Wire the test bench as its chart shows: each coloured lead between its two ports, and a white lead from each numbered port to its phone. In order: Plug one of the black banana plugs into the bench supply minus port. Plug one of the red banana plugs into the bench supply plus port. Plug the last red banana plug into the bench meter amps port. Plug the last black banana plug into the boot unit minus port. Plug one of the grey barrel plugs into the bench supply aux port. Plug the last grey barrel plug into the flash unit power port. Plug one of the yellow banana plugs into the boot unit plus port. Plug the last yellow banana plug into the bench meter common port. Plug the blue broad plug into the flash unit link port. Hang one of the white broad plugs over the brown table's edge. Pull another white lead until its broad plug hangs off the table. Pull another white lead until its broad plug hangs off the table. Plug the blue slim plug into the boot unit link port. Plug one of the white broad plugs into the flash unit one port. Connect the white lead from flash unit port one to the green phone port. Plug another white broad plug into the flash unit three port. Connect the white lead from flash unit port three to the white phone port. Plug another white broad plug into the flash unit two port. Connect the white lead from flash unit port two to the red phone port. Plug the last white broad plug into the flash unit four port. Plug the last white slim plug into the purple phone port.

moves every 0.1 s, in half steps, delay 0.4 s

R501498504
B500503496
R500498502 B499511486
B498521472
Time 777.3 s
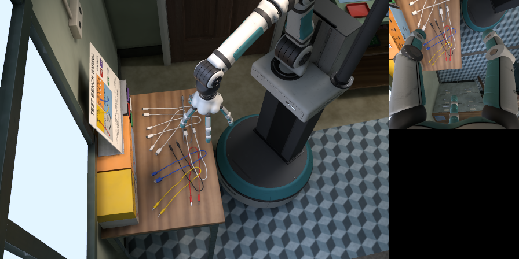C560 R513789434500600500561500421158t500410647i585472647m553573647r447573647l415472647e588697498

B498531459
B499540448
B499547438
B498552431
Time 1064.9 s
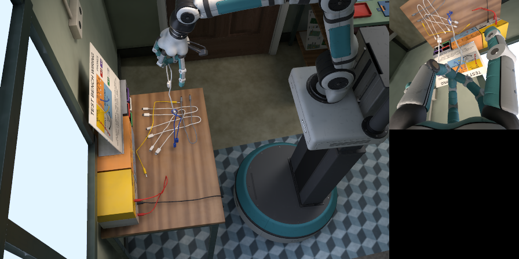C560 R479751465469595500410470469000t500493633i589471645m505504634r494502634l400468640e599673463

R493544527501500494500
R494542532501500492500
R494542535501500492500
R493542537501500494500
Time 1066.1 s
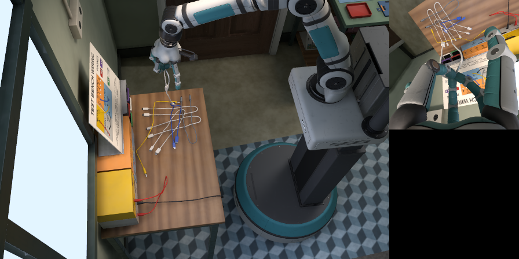C560 R474779484481598502407482469000t500493633i589471645m505504634r494502634l400468640e581681468

R495524542
R496518530
R498508516
hold
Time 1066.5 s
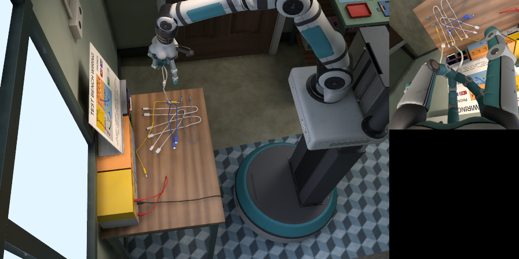C560 R471787496484599503406486468000t500493633i589471645m505504634r494502634l400468640e573687474

hold
hold
hold
hold
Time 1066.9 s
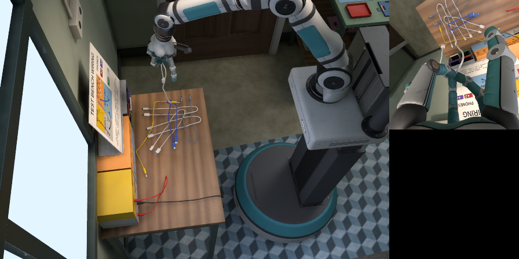C560 R470790500484599503406486468000t500493633i589471645m505504634r494502634l400468640e571689476

hold
R504496499
hold
R502498498
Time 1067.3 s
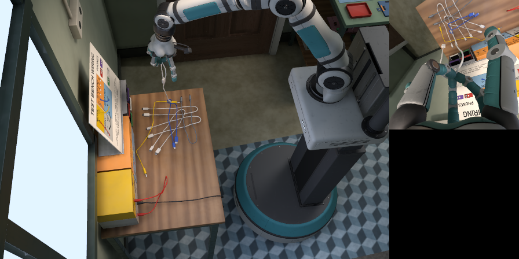C560 R470790500484599503406486468000t500493633i589471645m505504634r494502634l400468640e571689476

hold
hold
hold
R502498500502488500500
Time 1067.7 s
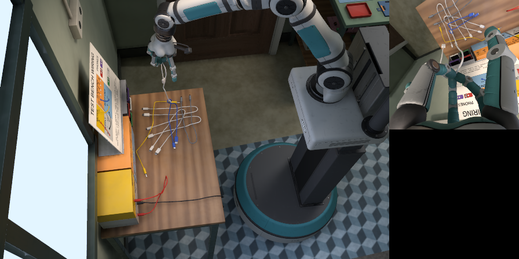C560 R470790500484599503406486468000t500493633i589471645m505504634r494502634l400468640e572688475

R500498496504472500500
R497496492508452499500
R493496489512432499500
R492498487516416502500
R492496485518406502500
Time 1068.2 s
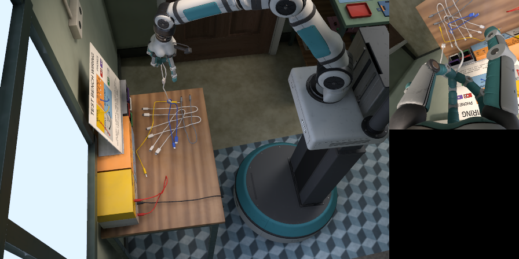C560 R470790499484599503407486465000t500493633i589471645m505504634r494502634l400468640e572688475

R492496485518404500500
R494498483518404500500
R498498484518404498500
R502496482520404499500
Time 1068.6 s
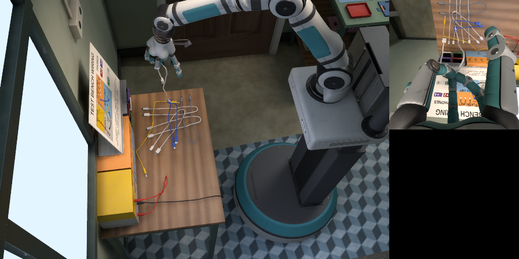C560 R468790497481598504442492419000t500493633i589471645m505504634r494502634l400468640e572688474

R504498482520404499500
R506498481518406498500
R506496483516412498500
R506496485516422498500
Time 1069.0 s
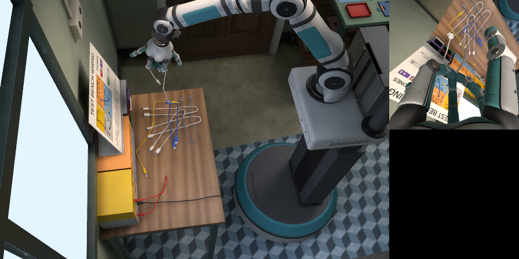C560 R466789493480598503502504400000t500493633i589471645m504504634r494502634l400468640e571688473

R505498491512444498500
R505498495506464499500
R502498496502482500500
hold
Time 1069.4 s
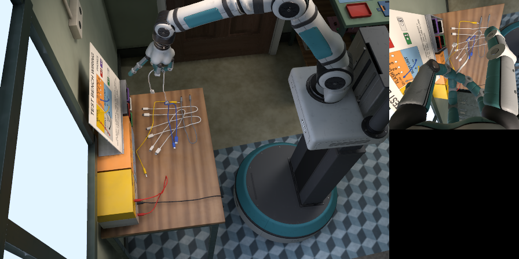C560 R467789489479598502571517431000t500493633i589471645m504504634r494502634l400468640e573687471

hold
hold
hold
hold
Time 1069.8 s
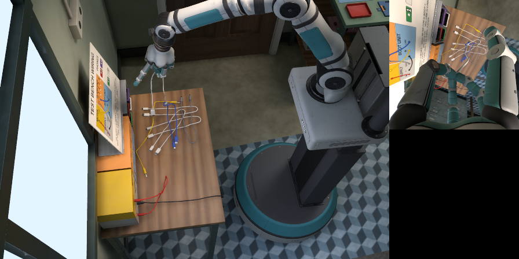C560 R467789488479598502585519451000t500493633i589471645m505504634r494502634l400468640e573687471

hold
hold
hold
hold
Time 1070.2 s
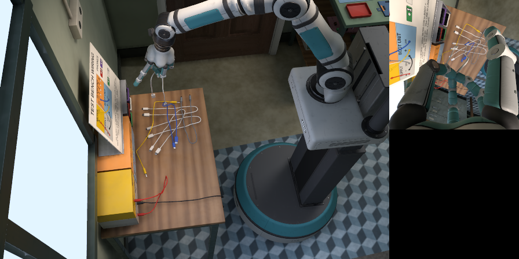C560 R467789487479598502585519451000t500493633i589471645m505504634r494502634l400468640e573687471

hold
hold
hold
hold
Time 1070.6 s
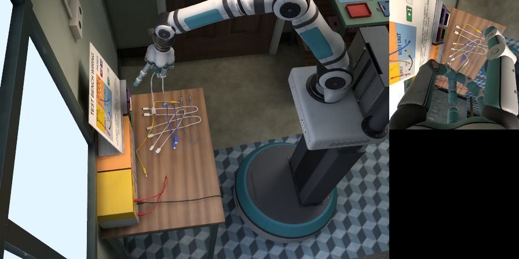C560 R467789487479598502585519451000t500493633i589471645m505504634r494502634l400468640e573687471

hold
hold
hold
hold
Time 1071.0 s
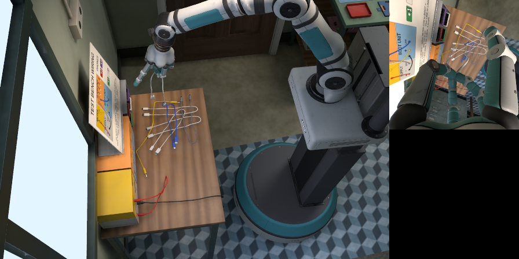C560 R467789487479598502585519451000t500493633i589471645m505504634r494502634l400468640e573687471

hold
hold
hold
hold
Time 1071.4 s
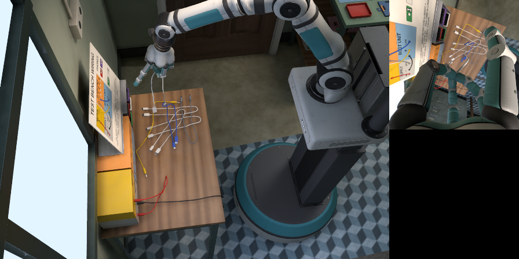C560 R467789487479598502585519451000t500493633i589471645m505504634r494502634l400468640e573687471

hold
hold
hold
hold
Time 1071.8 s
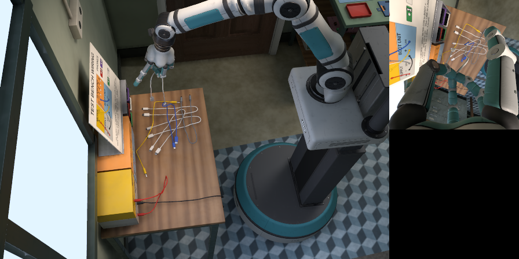C560 R467789487479598502585519451000t500493633i589471645m505504634r494502634l400468640e573687471

hold
hold
hold
hold
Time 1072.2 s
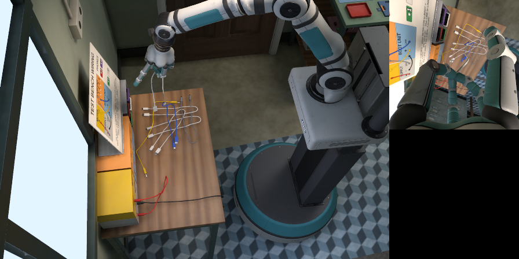C560 R467789487479598502585519451000t500493633i589471645m505504634r494502634l400468640e573687471

hold
hold
hold
hold
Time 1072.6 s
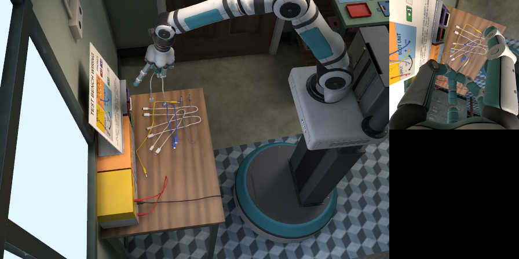C560 R467789487479598502585519451000t500493633i589471645m505504634r494502634l400468640e573687471

hold
hold
hold
hold
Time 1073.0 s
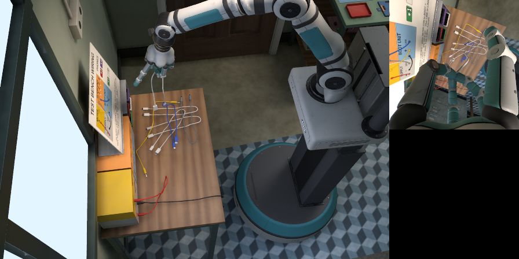C560 R467789487479598502585519451000t500493633i589471645m505504634r494502634l400468640e573687471

hold
hold
hold
hold
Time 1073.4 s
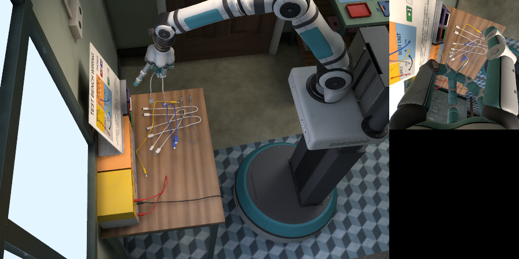C560 R467789487479598502585519451000t500493633i589471645m505504634r494502634l400468640e573687471

hold
hold
hold
hold
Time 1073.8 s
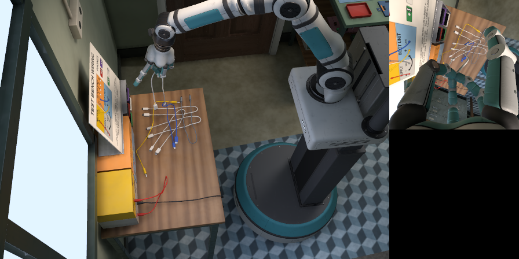C560 R467789487479598502585519451000t500493633i589471645m505504634r494502634l400468640e573687471

hold
hold
hold
hold
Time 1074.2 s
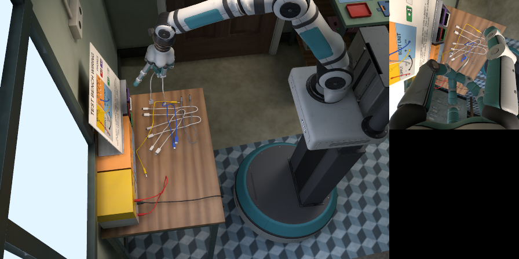C560 R467789487479598502585519451000t500493633i589471645m505504634r494502634l400468640e573687471

hold
hold
hold
hold
